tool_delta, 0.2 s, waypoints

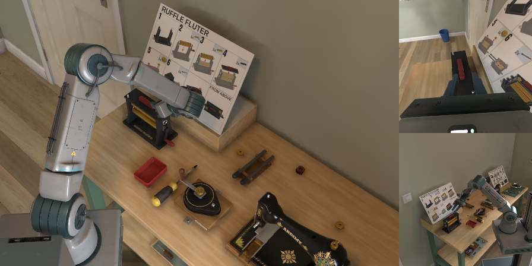R -135 1129 1122, -51 59 63, 76 -4 65, 32. Base. Camera 1305, 0 75 66, 100 0 0

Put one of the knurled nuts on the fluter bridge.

R493509483482496504512 B500500500
